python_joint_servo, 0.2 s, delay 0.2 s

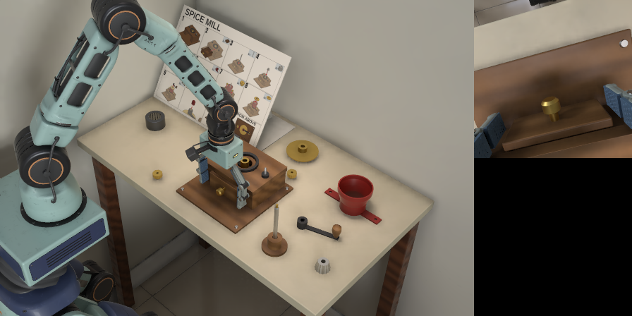R joints 25 29 2 120 -1 31 -23, 414 -162 32, 1 0 -100, -1 100 0, 124. Torso joints 318. Base. Camera -463 -1060 1240, 54 52 -66, 70 -72 0
arm.servo_j([0.430, 0.499, 0.031, 2.095, -0.020, 0.538, -0.394])
arm.gripper.move(0.124)
torso.move(0.318)
base.move(0.000, 0.000, 0.000)

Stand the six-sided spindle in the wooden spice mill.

arm.servo_j([0.446, 0.374, 0.035, 2.111, -0.013, 0.646, -0.411])
